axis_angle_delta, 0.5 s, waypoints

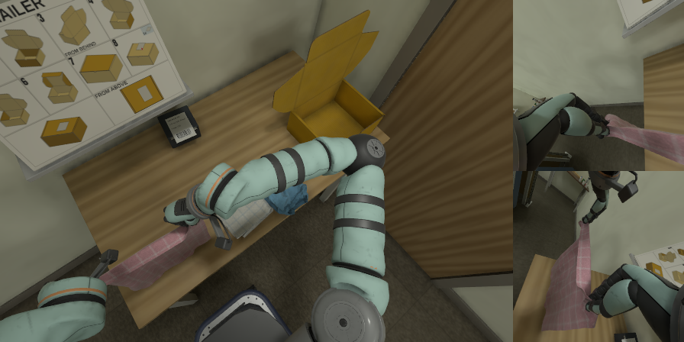R 393 -112 313, 0 0 -100, 62 78 0, 0, tips 12 29 105, 16 40 105, 3 41 106. L 395 126 314, -1 0 -100, -68 -73 0, 0, tips 13 -36 106, 19 -44 106, 4 -35 104. Base. Camera 196 -133 897, 32 -28 -91, -60 -80 3

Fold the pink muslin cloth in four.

right position: -1.7 0.9 -0.9; rotation: -0.02 0.70 0.71 0.3; thumb: 0.2 1.8 -0.6; index: 0.1 -0.9 -0.4; middle: 0.1 -0.7 -0.4
left position: -1.6 1.0 -0.9; rotation: 0.01 -0.15 0.99 2.8; thumb: 0.1 -1.8 -0.7; index: -0.2 1.2 -0.5; middle: 0.0 0.3 -0.2
base: 0.0 0.0 0.0
